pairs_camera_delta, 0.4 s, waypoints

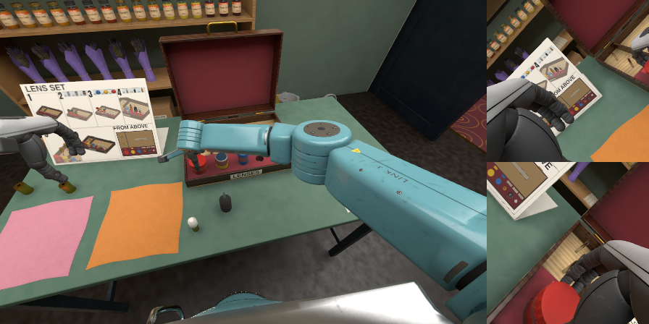R -164 -6 653, -1 64 76, -27 -74 62, 52, tips 15 11 124, 22 78 125, 4 78 125. L -356 1 381, 0 64 77, 13 76 -64, 56, tips 15 -11 125, 21 -82 125, 4 -82 125. Base. Head -8 50. Camera 585, 0 -64 -77

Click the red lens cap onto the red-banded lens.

R: position x=+0 y=+5 z=+4 grip=-15 thumb thumb_x=+3 thumb_y=+32 thumb_z=-6 index index_x=-1 index_y=-20 index_z=-4 middle middle_x=+1 middle_y=-12 middle_z=-3 | L: position x=+0 y=+0 z=+1 grip=+1 thumb thumb_x=+0 thumb_y=+0 thumb_z=-1 index index_x=+1 index_y=+0 index_z=+0 middle middle_x=+0 middle_y=+0 middle_z=+0 | base forward=+0 left=+0 turn_left=+0.0 | head pan=+0.6 tilt=+0.1
